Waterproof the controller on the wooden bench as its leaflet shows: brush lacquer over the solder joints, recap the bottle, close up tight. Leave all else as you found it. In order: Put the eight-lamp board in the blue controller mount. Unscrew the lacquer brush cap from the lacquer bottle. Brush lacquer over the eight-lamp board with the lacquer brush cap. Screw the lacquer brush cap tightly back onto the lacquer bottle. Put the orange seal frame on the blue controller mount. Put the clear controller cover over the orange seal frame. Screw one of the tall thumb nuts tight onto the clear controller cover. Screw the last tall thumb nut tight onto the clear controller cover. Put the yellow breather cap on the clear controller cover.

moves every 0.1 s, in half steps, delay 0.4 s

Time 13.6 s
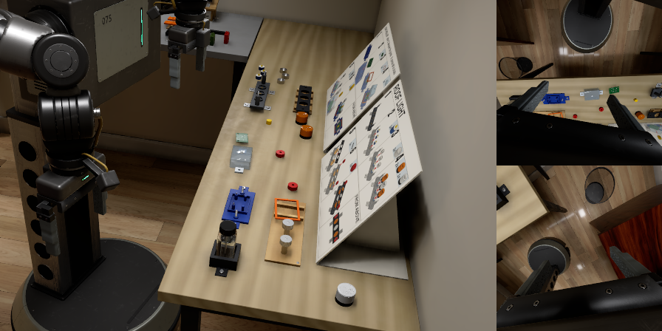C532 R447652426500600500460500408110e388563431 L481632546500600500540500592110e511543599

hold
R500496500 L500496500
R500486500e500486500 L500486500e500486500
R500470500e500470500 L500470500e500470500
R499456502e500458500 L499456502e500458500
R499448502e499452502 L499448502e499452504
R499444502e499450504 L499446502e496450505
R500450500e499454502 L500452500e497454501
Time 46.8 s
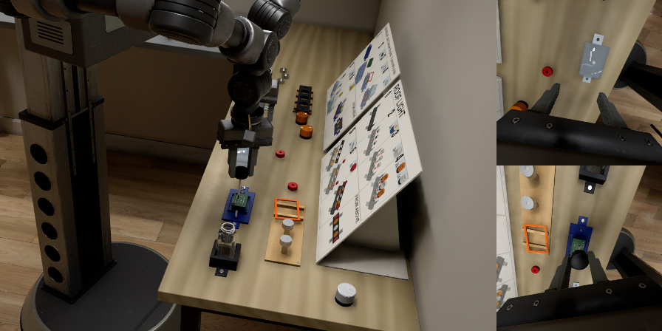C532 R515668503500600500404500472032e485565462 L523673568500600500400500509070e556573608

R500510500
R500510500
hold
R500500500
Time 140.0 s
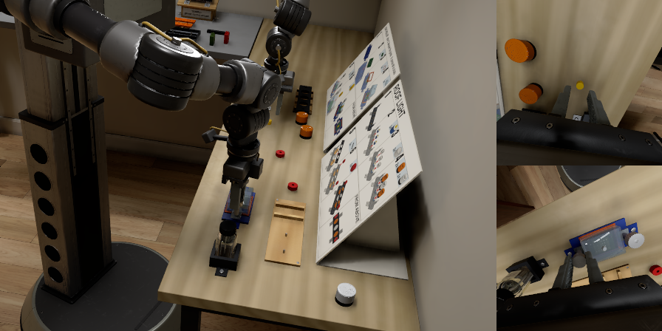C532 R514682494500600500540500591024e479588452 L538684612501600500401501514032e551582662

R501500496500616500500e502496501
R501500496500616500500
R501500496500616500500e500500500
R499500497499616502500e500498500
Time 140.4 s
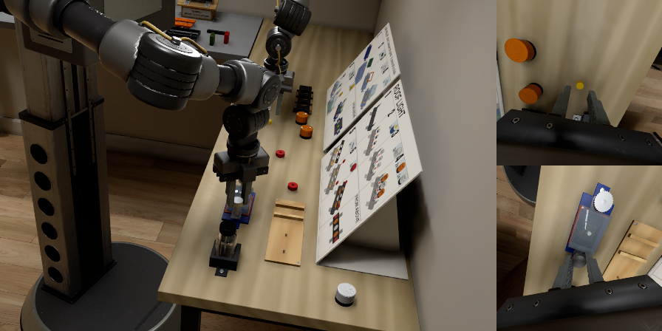C532 R515682494500600501595500531024e479588452 L538684612501600500401501514032e551582662

R499500497499618502500e500500500
R499500497499614502500e502494501
R499500497499614502500
R499500497499614502500e498504499
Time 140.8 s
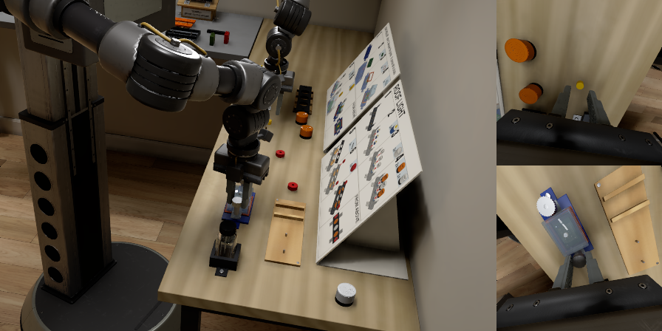C532 R515682494501600501587500451024e478589452 L538684612501600500401501514032e551582662

R498500499500610500506e500498500
R498500499500578500500
R498500499500530500500
R500500500500466500500
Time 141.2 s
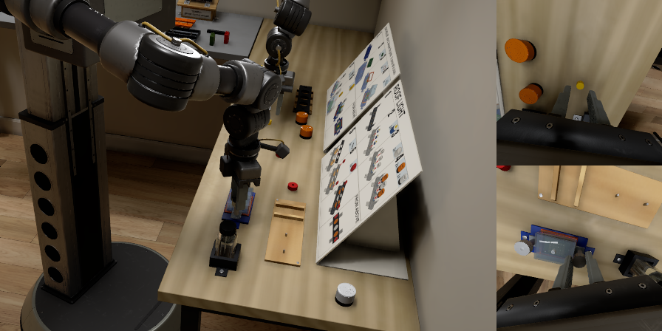C532 R515682494500600500523500403024e479589452 L538684612501600500401501514032e551582662

R500500500500414500500
R500498500500388500500e509472505
R500498500500386500500
R500500500500384500500
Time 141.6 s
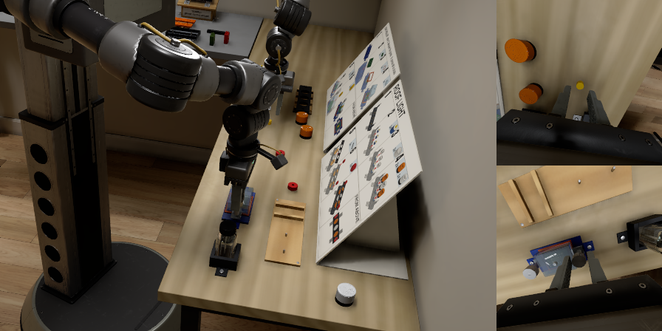C532 R515682493500600500481500402030e478589452 L538684612501600500401501514032e551582662

R498500499500384500500e508474507
R498500499500382500500
R500498500500384500500
R500500500500384500500e510474512
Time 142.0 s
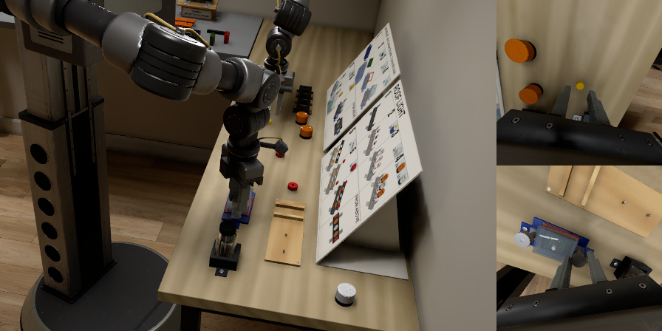C532 R515682493500600500555500416030e480585453 L538684612501600500401501514032e551582662

R500498500501384498500
R500500500501384498500
R500500500500384500500e504488506 Le500498500
R500500500500384500500
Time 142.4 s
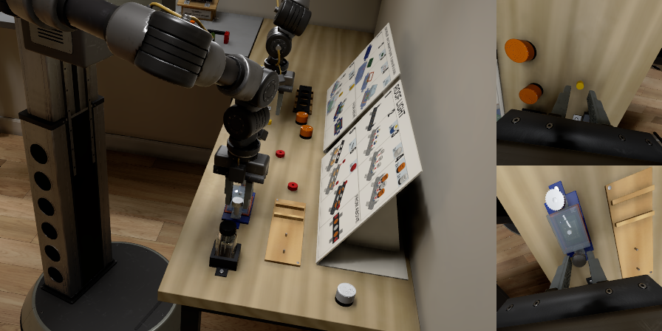C532 R515682493500600500599500485030e482580455 L538684612501600500401501514032e551582662

R500500500500382500500e500500500 Le500500500
R500500500500384500500
R498500499500386500500e499504497
R500498500501386498500
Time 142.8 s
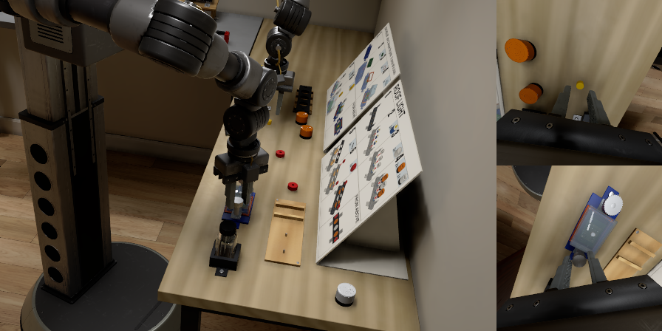C532 R515682494500600500577500563030e483575457 L538684612501600500401501514032e551582662

R498500499500384500500e498506495
R501498498500382500500
R500500500500384500500e500506496
R502498501501382498500
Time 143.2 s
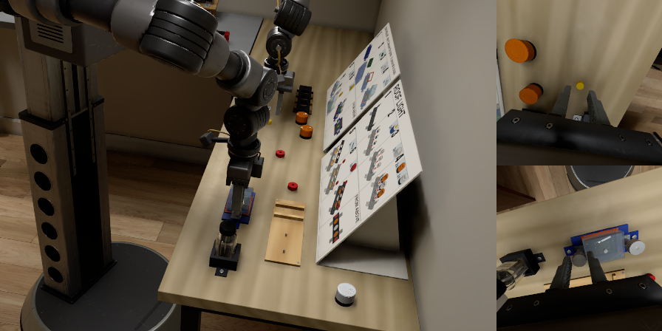C532 R515683494500600500506500600030e483575457 L538684612501600500401501514032e551582662

R497502501500386500500e499506497
R498500499500386500500
R500500500500384500500e501500503
R503498499500384500500e502496501
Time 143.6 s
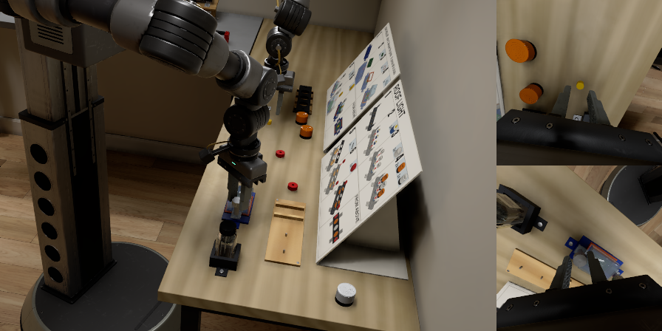C532 R515682494500600500429500571030e483575457 L538684612501600500401501514032e551582662

R498500499500392500492
R498500499500426500500
R499500502500462500500
R499500502500486500500
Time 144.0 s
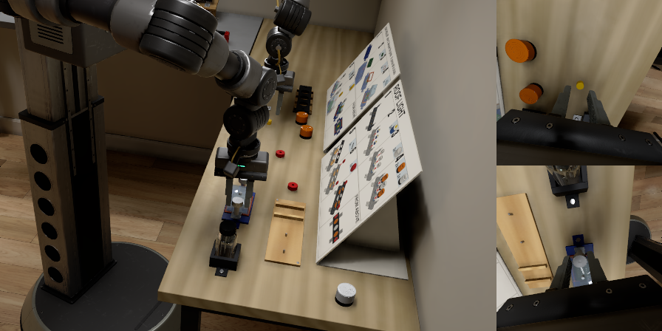C532 R515682494500600500400500495030e483574457 L538684612501600500401501514032e551582662

hold
hold
hold
hold
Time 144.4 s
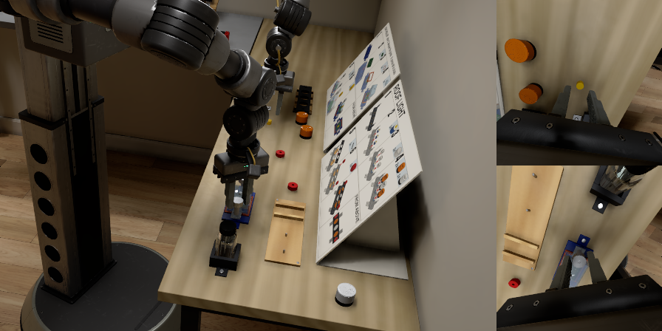C532 R515682494500600500413500451030e484573458 L538684612501600500401501514032e551582662

hold
R500500500500548500500
R500500500500594500500
R500500500500614500500
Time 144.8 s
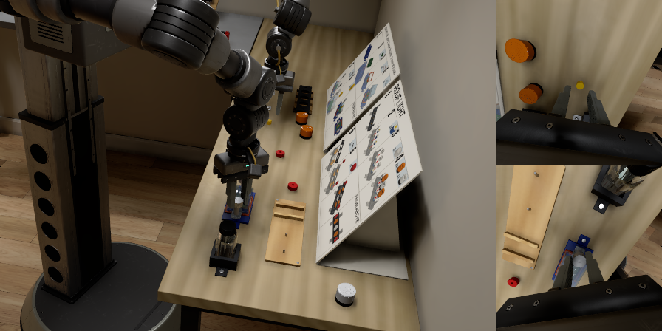C532 R515682494500600500413500451024e484573458 L538684612501600500401501514032e551582662

R500500500500616500500
R500500500500616500500
R500500500500616500500
R500500500500618500500
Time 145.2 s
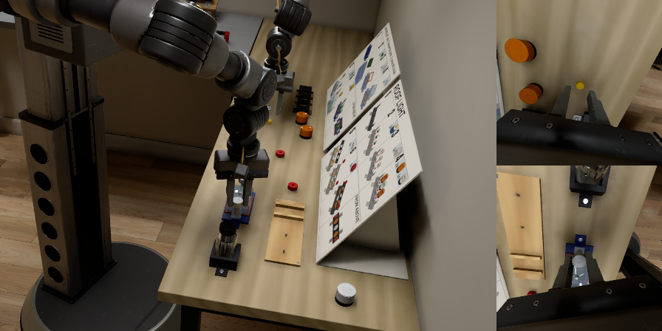C532 R515682494500600500400500490024e483575457 L538684612501600500401501514032e551582662

R500500500500618500500e489522489
R500500500500618500500
R500500500500618500500
R500500500500614500500
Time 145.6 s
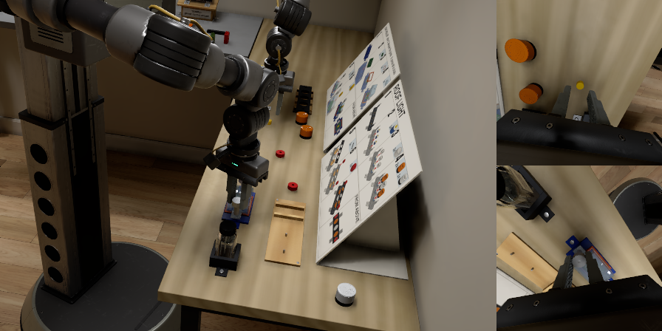C532 R515682494500600500425500567024e481581454 L538684612501600500401501514032e551582662

R500500500500614500500e490518492
R501500498500618500500e497504497
R501500498500616500500e502496501
R501500498500618500500
